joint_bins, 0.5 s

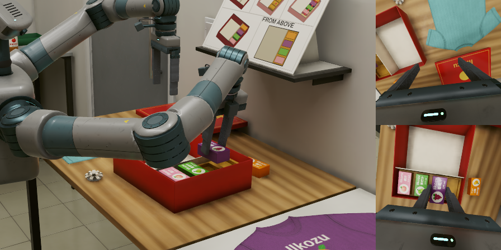R joints 108 62 -86 99 -66 100 -58, 550 -362 130, -4 23 -97, 98 19 0, 46. L joints 119 13 -90 87 -62 98 -105, 557 -7 212, 0 0 -100, 0 100 0, 128. Torso joints 548. Base. Camera -155 -1658 714, 41 85 -33, 90 -43 2

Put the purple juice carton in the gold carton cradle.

120 131 126 134 123 119 128 87 128 128 128 128 128 128 128 255 128 128 128 128
